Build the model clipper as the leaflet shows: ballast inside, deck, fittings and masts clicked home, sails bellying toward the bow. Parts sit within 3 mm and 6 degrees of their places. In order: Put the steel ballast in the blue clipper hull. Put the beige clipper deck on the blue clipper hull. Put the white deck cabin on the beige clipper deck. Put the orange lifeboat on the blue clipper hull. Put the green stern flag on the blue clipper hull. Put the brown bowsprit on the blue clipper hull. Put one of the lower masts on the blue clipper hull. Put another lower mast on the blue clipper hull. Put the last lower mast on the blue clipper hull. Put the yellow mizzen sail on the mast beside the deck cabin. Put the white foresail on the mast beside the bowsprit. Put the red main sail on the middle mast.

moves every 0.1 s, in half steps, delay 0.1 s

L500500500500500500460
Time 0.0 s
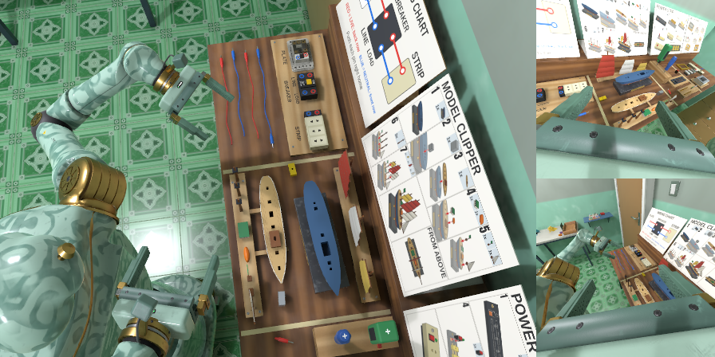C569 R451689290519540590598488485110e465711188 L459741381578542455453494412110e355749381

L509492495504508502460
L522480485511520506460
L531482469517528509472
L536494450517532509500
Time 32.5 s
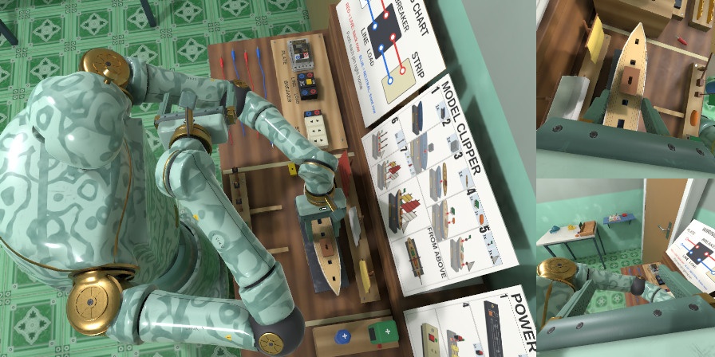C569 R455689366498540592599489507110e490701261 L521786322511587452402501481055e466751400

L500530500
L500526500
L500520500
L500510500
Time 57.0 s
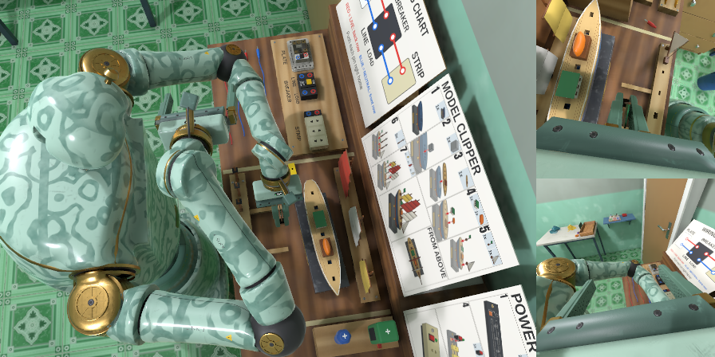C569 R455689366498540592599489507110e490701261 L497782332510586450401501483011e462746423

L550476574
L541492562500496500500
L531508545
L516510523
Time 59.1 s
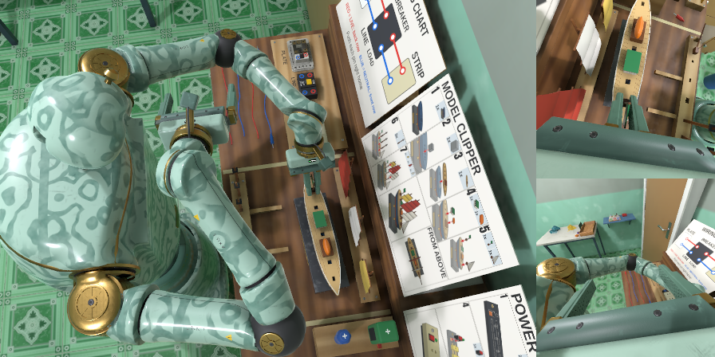C569 R455689366498540591599489507110e490701262 L515782350511586450402501481011e461741430

L499506499
L499504499
L500502500
hold
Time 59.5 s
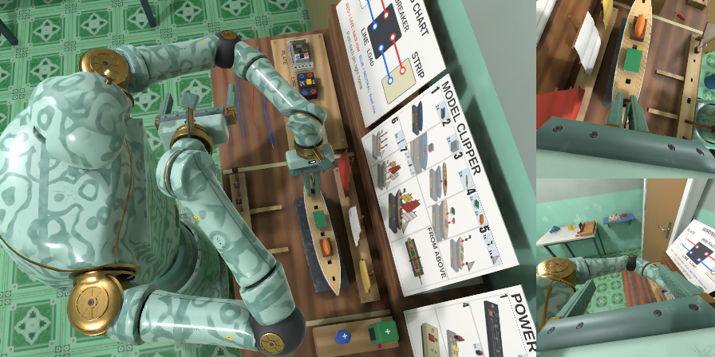C569 R455689366498540592599489507110e490701261 L515783350511586450402501481011e461741430

hold
hold
L499506499
L499514499
L499516499
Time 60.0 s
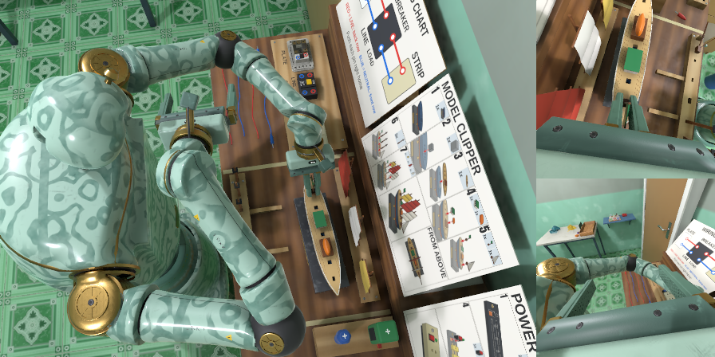C569 R455689366498540592599489507110e490701262 L516784350511586450402501481011e460742430

L499522499
L499524499
L499520499
L499514499
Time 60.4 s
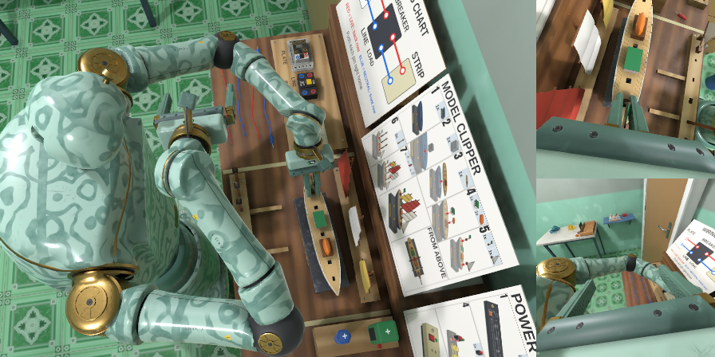C569 R455689366498540592599488507110e490701261 L515784350512585449402502481011e460742430

L499508499
L499502499
L499498499
L499496499
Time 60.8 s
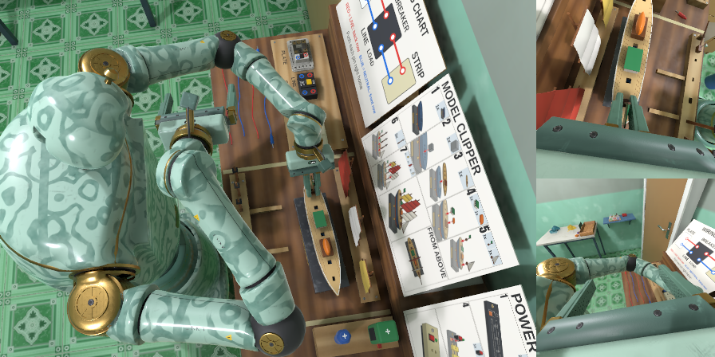C569 R455689366498540591599489507110e490701261 L515784350511586450402501481011e460742430

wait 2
L499498499500500500517
hold
L499500499
L500498500
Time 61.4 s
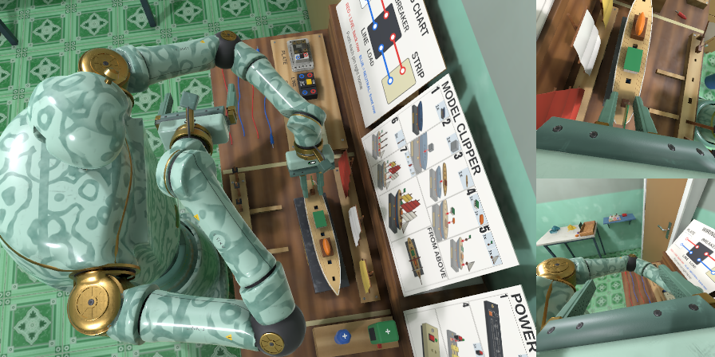C569 R455689366498540592599489507110e490701262 L515784350511586450402501481028e460742430

L500470503e501492501
L499434501
L492412500
L480414494
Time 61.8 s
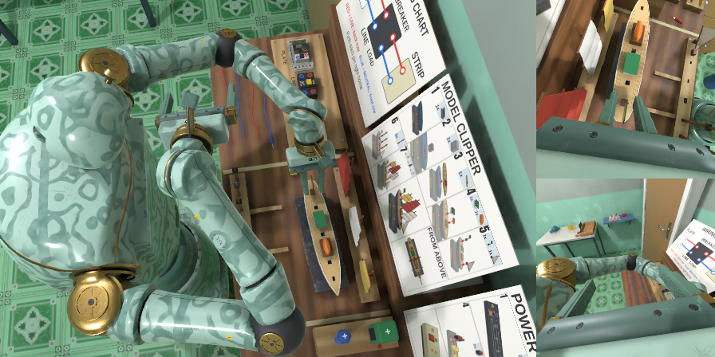C569 R455689366498540592599489507110e490701261 L515777350511586450402501481028e461739430

L463452469500502500500
L446504441500504500500
L439534426500506500500
L441542424
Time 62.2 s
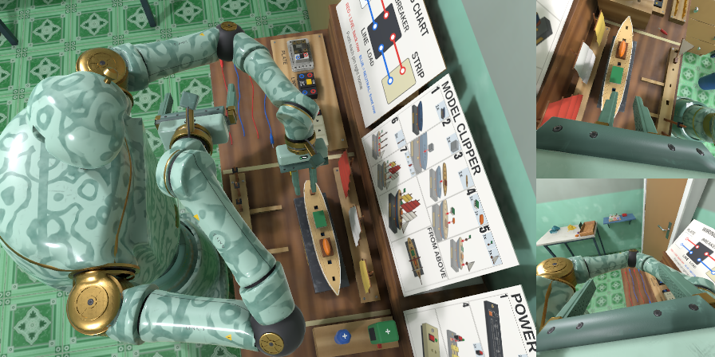C569 R455689366498540591599489507110e490701261 L508767343511586450402501482028e463735430

L443544424497502500500
L443544424497502500500
L443546424
L445548426500502500500
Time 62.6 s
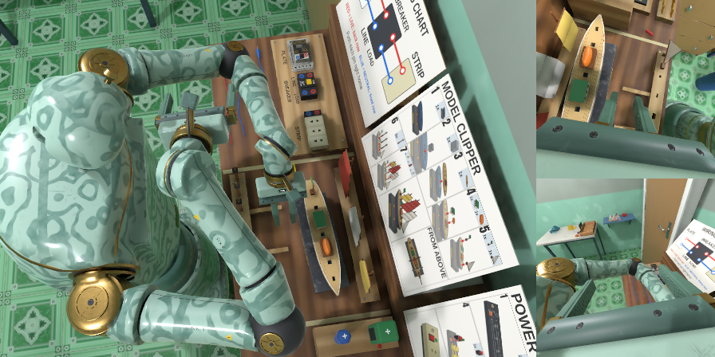C569 R455689366498540591599489507110e490701261 L496777327509585449401501484028e465743421

L448546426
L448546426e495544439
L448546426
L448546429499502501500
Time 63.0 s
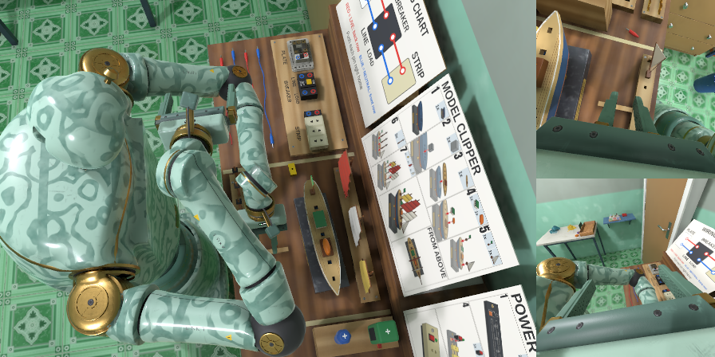C569 R455689366498540591599489507110e490701261 L484788310509586449401501485028e465751408

L456538440
L468528456
L483514475
hold
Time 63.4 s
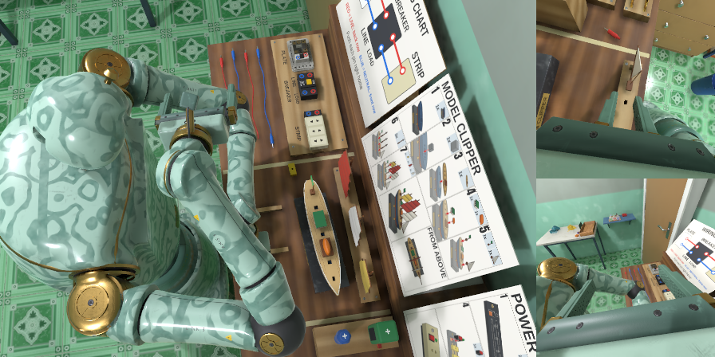C569 R455689366498540591599489507110e490701261 L475797297508585449401501486028e463757397

hold
L499500501
hold
hold
L502514482
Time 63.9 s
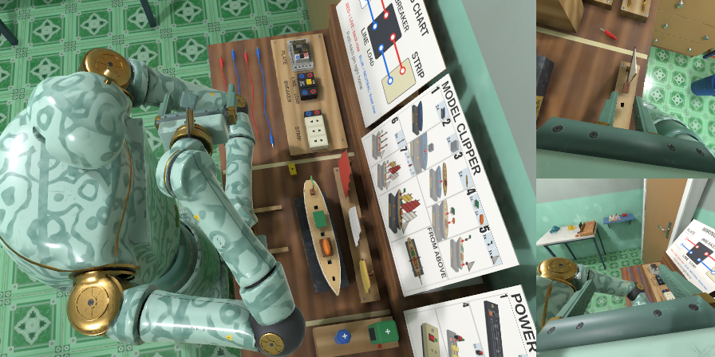C569 R455689366498540592599489507110e490701261 L474797296508585448401501486028e462758396

L504528463
L504532463
L502526473
L502516487
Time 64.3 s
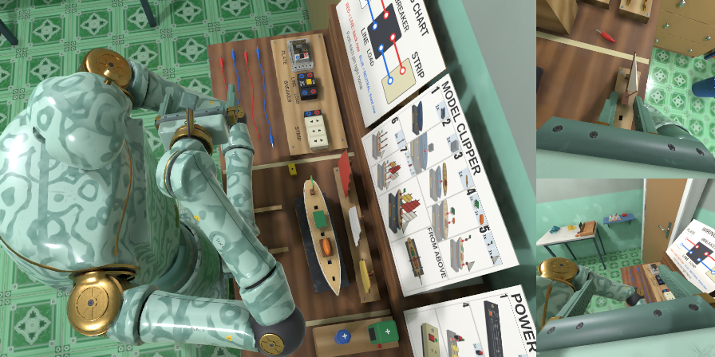C569 R455689366498540592599489507110e490701261 L475803290508586449401501486028e461760390

hold
hold
hold
L499498499499500499472
hold
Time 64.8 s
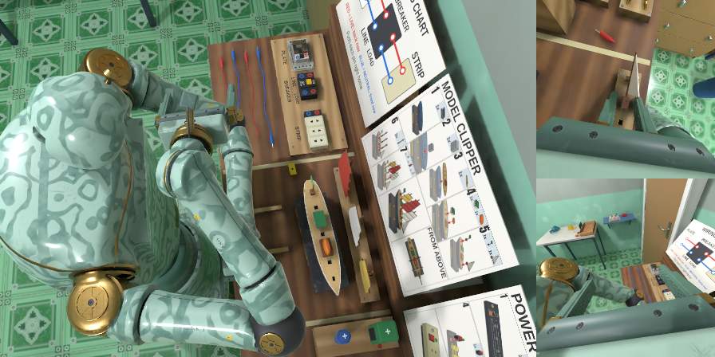C569 R455689366498540592599489507110e490701261 L475805289508585448401501486028e460760389

hold
L499500501
L499494501
L500486500
L506470500
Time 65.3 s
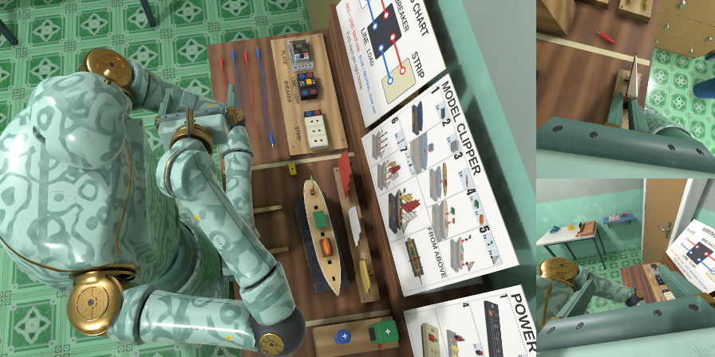C569 R455689366498540592599489507110e490701261 L475804289508585448401501486011e460761389

L514452503501498501500
L530436505
L545428507501498499500
L560432509501496499500
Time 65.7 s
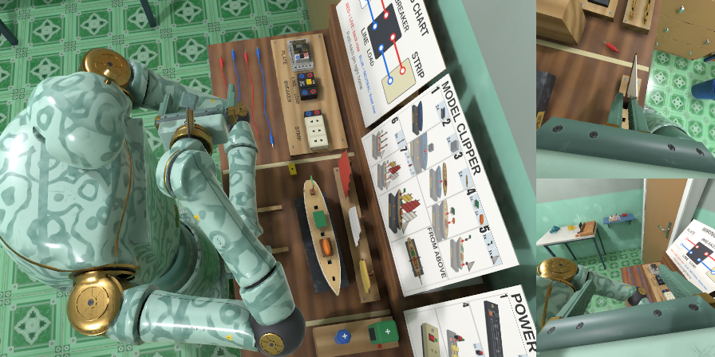C569 R455689366498540592599489507110e490701261 L479794290508585448401501485011e464755389

L573444511500496500500
L584460515500496500500
L590472518e512476495
L590482518499496499500
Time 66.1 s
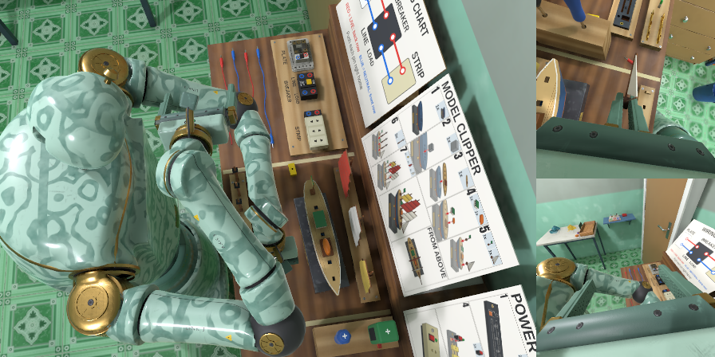C569 R455689366498540592599489507110e490701261 L494782292510586449402501483011e469745389

L591488516
L582492514
L566496512501498499500
L544498509
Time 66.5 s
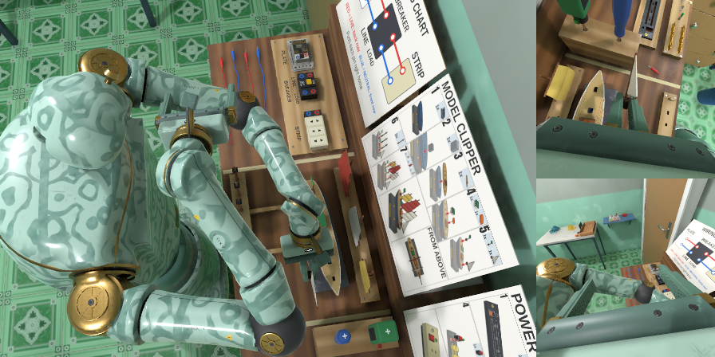C569 R455689366498540592599489507110e490701262 L513779296510585449402501481011e471741386

L518498505
hold
L499500501
hold
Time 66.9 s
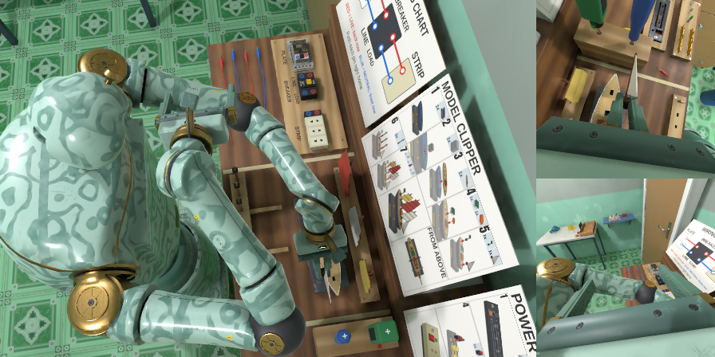C569 R455689366498540592599489507110e490701262 L519779297511585449402501480011e472739384

hold
L516504494
L532508490
L534510487
L529512490
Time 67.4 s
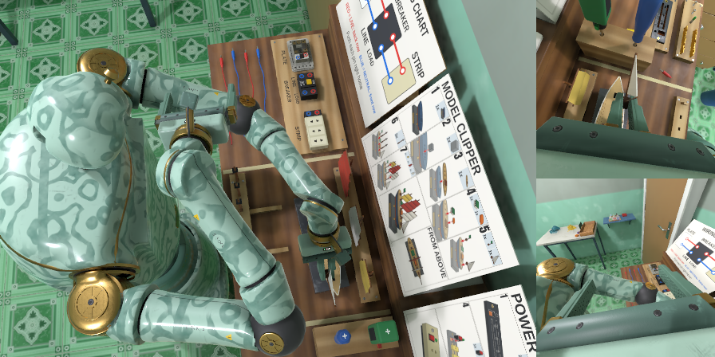C569 R455689366498540591599489507110e490701262 L522780296511586449402501481011e472738380

L517508495
L504506499
L500504500
L499506501
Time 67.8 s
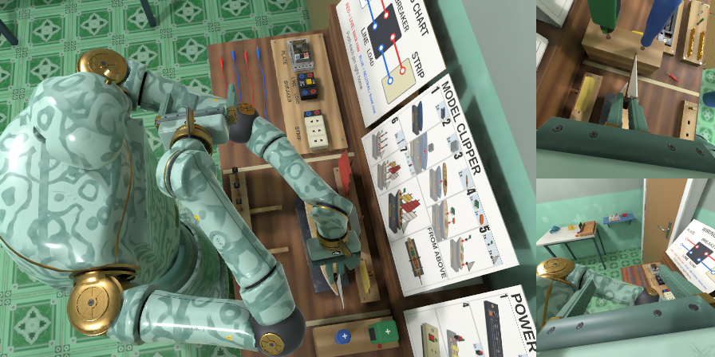C569 R455689366498540592599489507110e490701262 L526782294511585449402501480011e471737375

L497506500
hold
L500502500
hold
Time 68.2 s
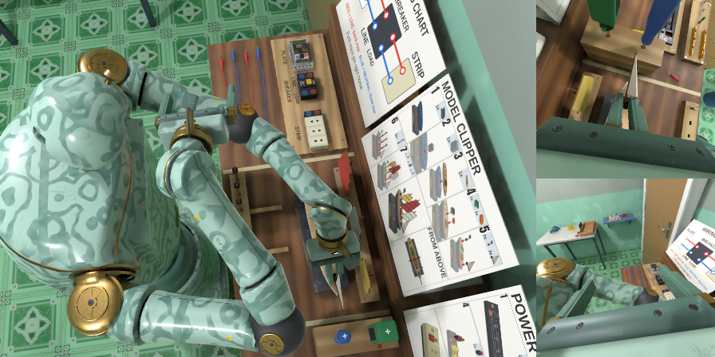C569 R455689366498540592599489507110e490701261 L526783294511585449402501480011e471737375

hold
hold
L499508501
L499514501
L499518501
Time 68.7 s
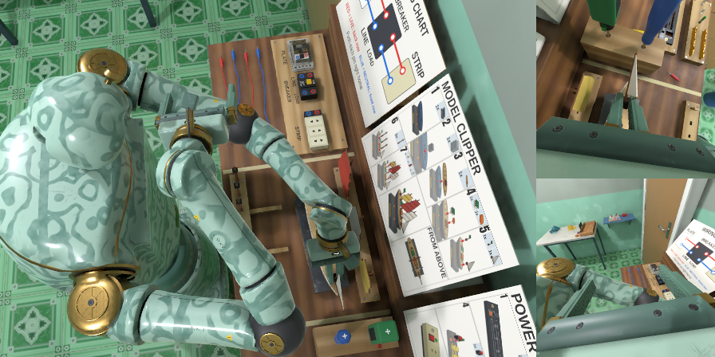C569 R455689366498540592599489507110e490701261 L526784294511585449402501480011e471738375

L500524500
hold
hold
L500516500
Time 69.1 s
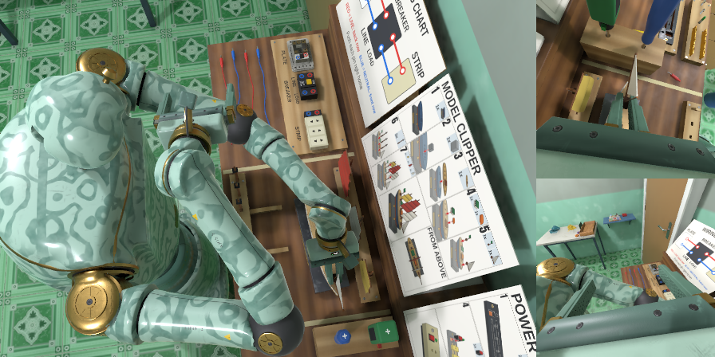C569 R455689366498540591599488507110e490701261 L526784294512585448402502481011e470738375

L499508501
L499502501
L500498500
hold
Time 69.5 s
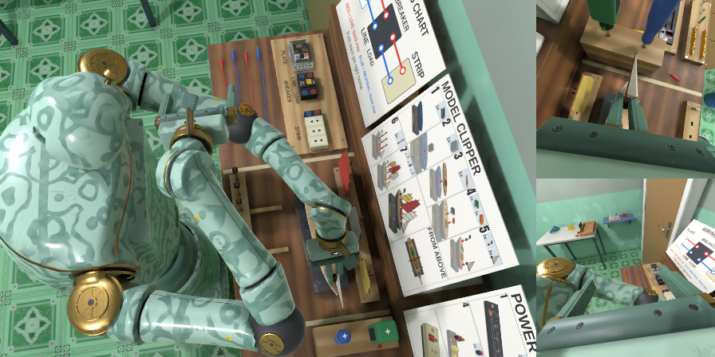C569 R455689366498540592599489507110e490701261 L526784294512585448402502481011e471738376

hold
hold
L499498501500498500517
L499500501
L500502500503500500500
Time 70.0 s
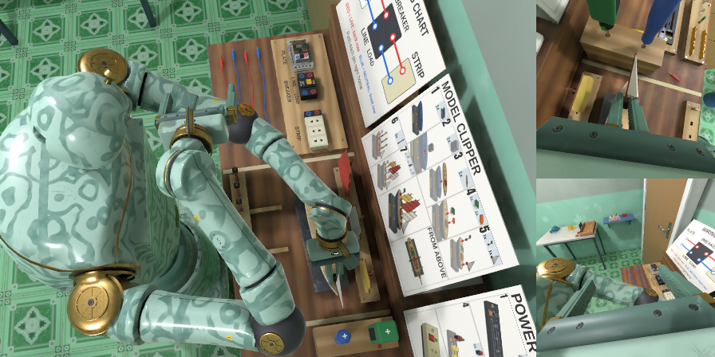C569 R455689366498540592599489507110e490701262 L526784294511585448402501480019e471738376

L499498501
L495472515
L490448531
L473436539
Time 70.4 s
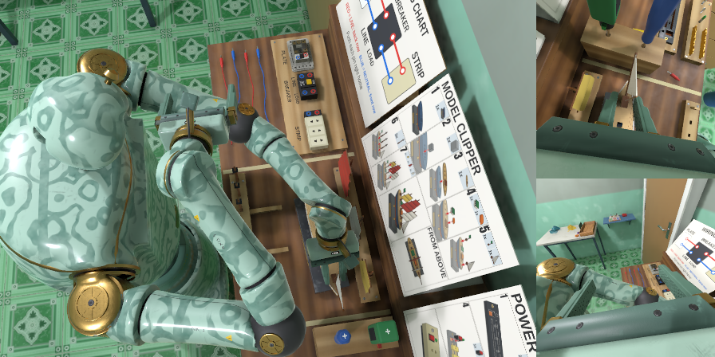C569 R455689366498540592599489507110e490701261 L526782296511586449402501480028e471737377

L455438542501502501500e509492568
L441460554504504502500
L436482570
L433494578
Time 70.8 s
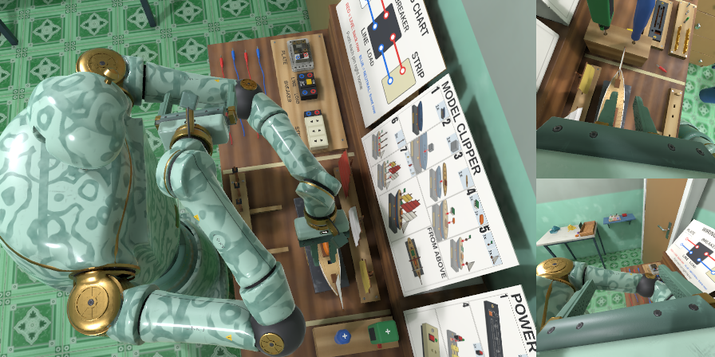C569 R455689366498540592599489507110e490701261 L518770305511586450402502481028e473735392

L435498580501502501500
L435500580503502503500
L435500580503502503500
L436500581
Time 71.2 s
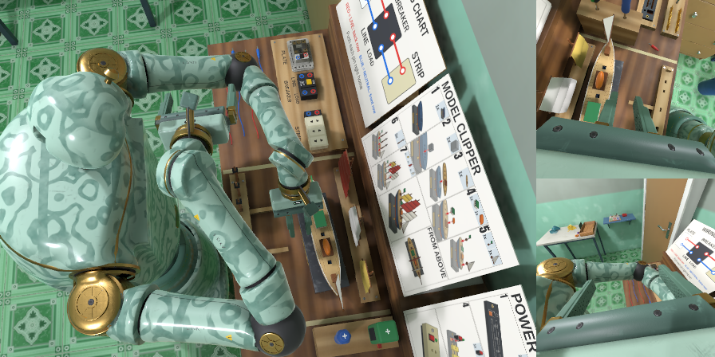C569 R455689366498540592599489507110e490701261 L504769322511587451402502482028e469738413

L436502581501502501500e457512580
L436504581
L438506580503502503500
L439506581
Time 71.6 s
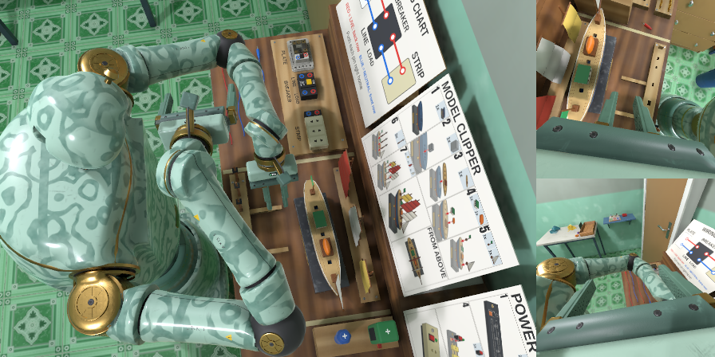C569 R455689366498540592599489507110e490701261 L491770339511587452402502482028e460740431

L438510580503502503500
L438518580504502502500
L438524577
L439532576501502501500
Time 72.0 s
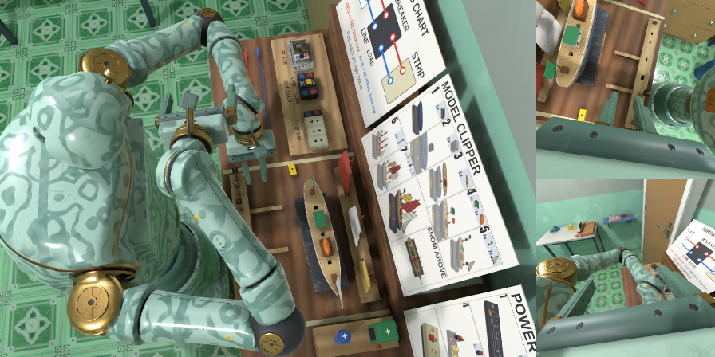C569 R455689366498540592599489507110e490701261 L478772356510588453401502483028e447739448

L443542571501504501500
L452558560504504502500
L460568548504502502500
L475566529
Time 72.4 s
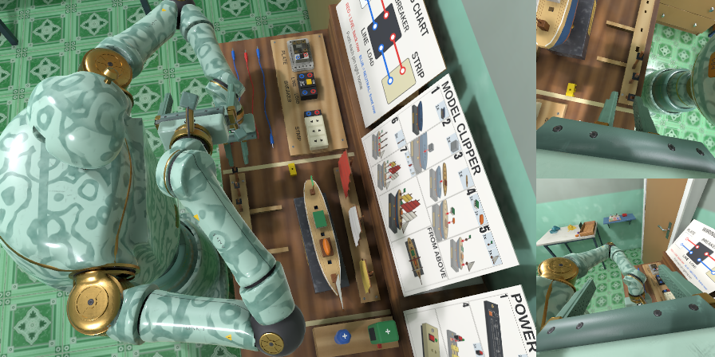C569 R455689366498540592599489507110e490701261 L466782372508589454401502485028e428738460

L487556515503502500500
L495532507
L499510501501500501500
hold
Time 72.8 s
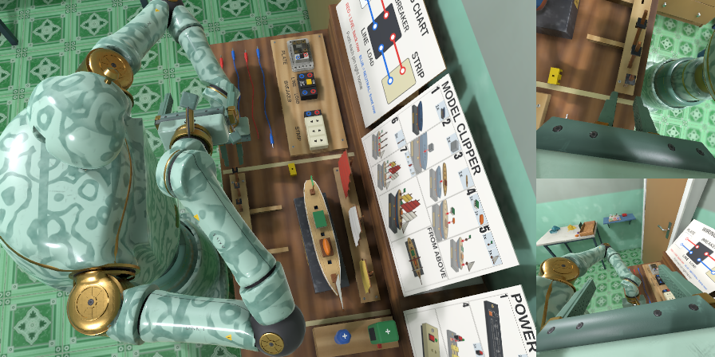C569 R455689366498540591599489507110e490701261 L463794376507589456401501486028e421740462

hold
hold
hold
L502512479
L506526459
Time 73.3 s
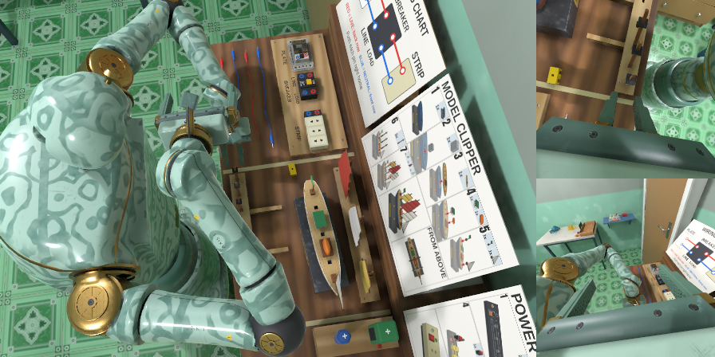C569 R455689366498540592599489507110e490701261 L463794376507590456401501486028e422740462

L507532458
L504528472
L501516486
hold
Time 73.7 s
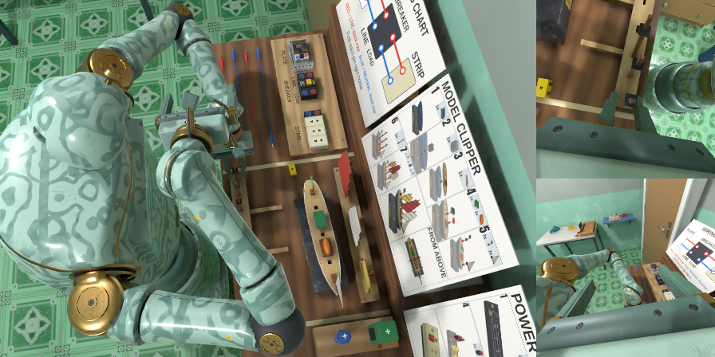C569 R456689366498540591599489507110e490701261 L465800369507590456401501486028e427747457

hold
hold
L499500499500500500472
hold
hold
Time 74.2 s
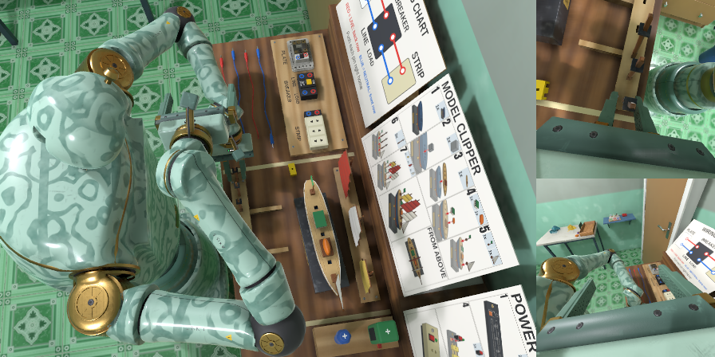C569 R455689366498540592599489507110e490701261 L464800368507590456401501486013e427748456

hold
L500494500
L500486500
L500482500
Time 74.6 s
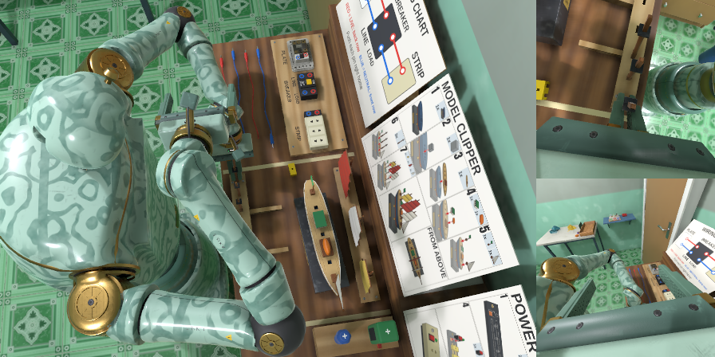C569 R455689366498540592599489507110e490701261 L464800368507590456401501486007e428748456

L500480500
L507468502
L518448505
L534432501
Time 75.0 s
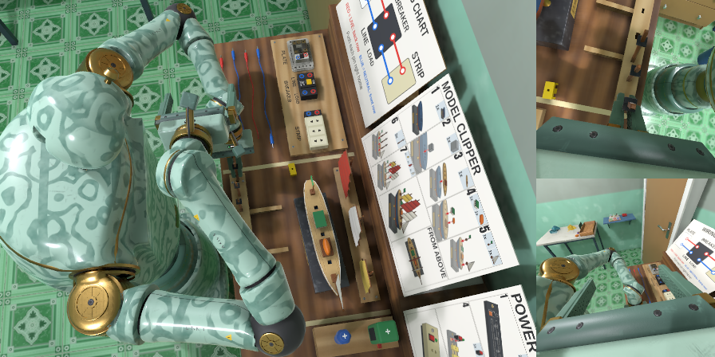C569 R455689366498540592599489507110e490701261 L466794368507590456401501486007e429746457

L553426495500498500500
L563436474
L569452447500496500500
L567470425
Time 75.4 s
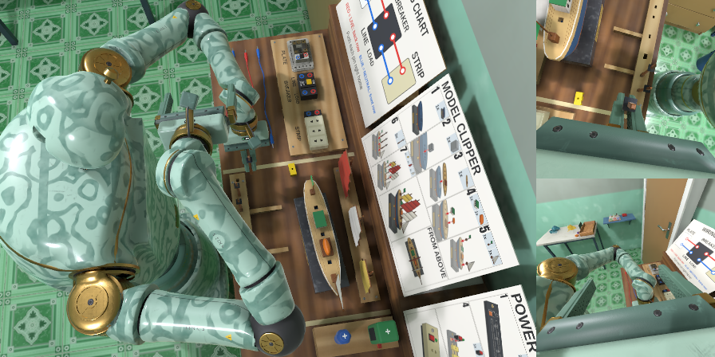C569 R455689366498540591599489507110e490701261 L477779365507590456401501485007e438740454

L564480416
L561486413500498497500
L560488412
L557492409
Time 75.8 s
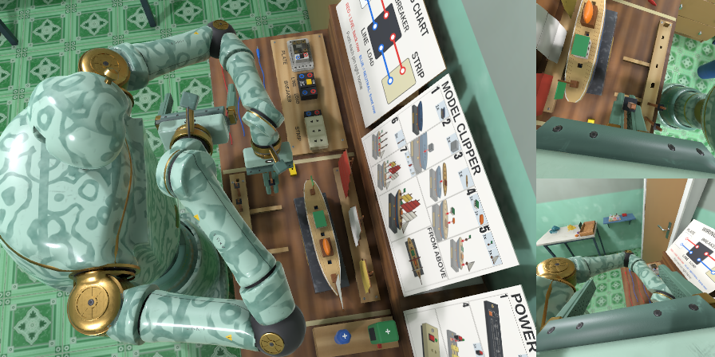C569 R455689366498540591599489507110e490701262 L491775346508590457401501483007e456740437

L557494409499498499500
L557494409
L557496409500498497500
L556498407500498497500
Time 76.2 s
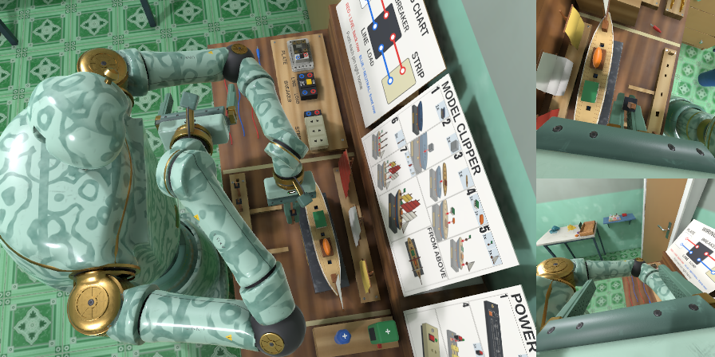C569 R455689366498540591599489507110e490701262 L503773327508590457402500482007e468738417

L554500409
L548500417499498499500
L541500432e506494418
L527500456
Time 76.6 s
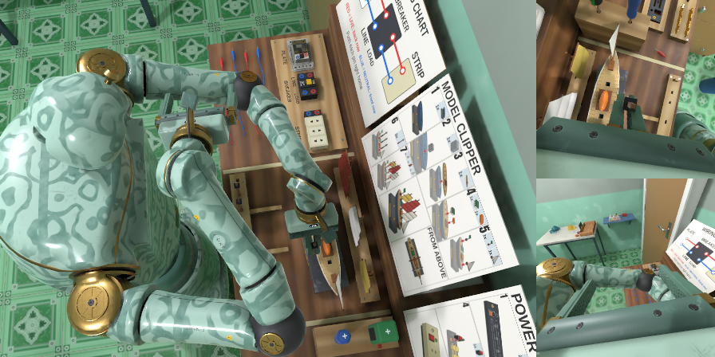C569 R455689366498540591599489507110e490701262 L514773308508590457402500482007e473735396

L512502481
hold
hold
hold
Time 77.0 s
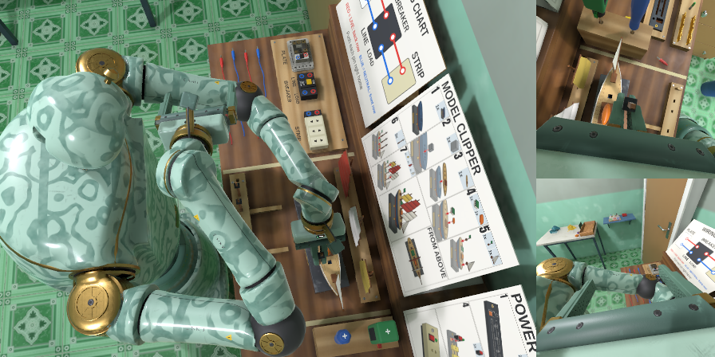C569 R455689366498540591599489507110e490701261 L517773304509590457402501481007e473734388

hold
L515502502
L532506505
L535508506
L528510507
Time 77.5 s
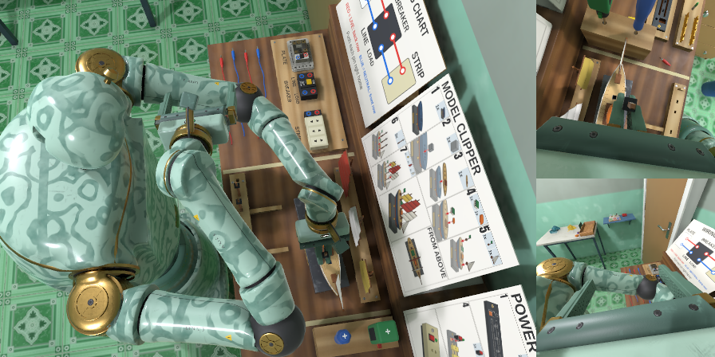C569 R455689366498540592599489507110e490701261 L520774304509590457402501481007e473734387

L515510505
L504506502
L500506500
L499506499
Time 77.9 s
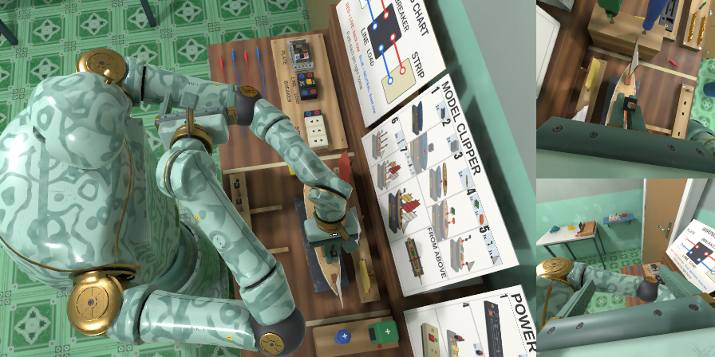C569 R455689366498540592599489507110e490701261 L524776305509590456402501481007e473733385

L497506500
L499504501
hold
hold
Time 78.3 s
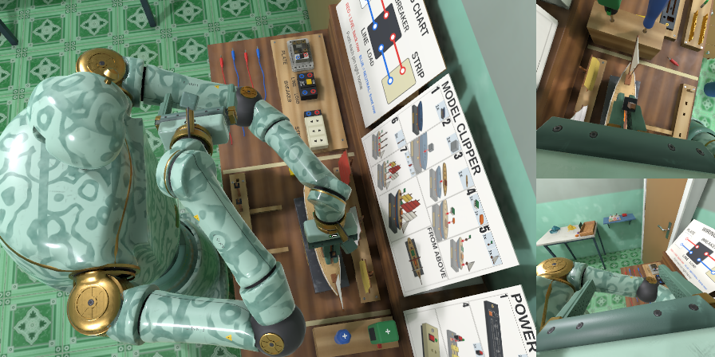C569 R455689366498540592599489507110e490701261 L524777305509590457402501481007e473734385

hold
L500510500
L500520500
L497524500
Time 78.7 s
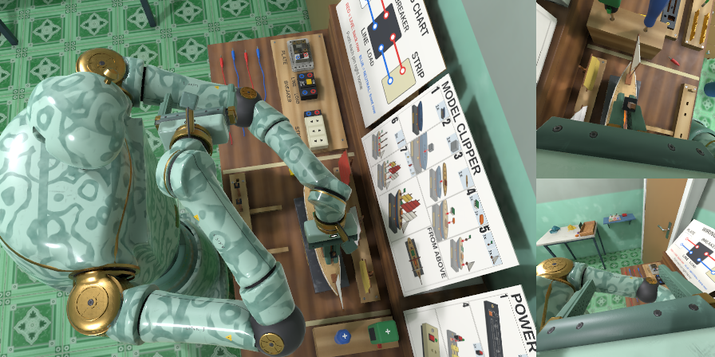C569 R455689366498540592599489507110e490701261 L524779305509590456402501481007e473735385

L499524501
L500520500
L500516500
L499514501
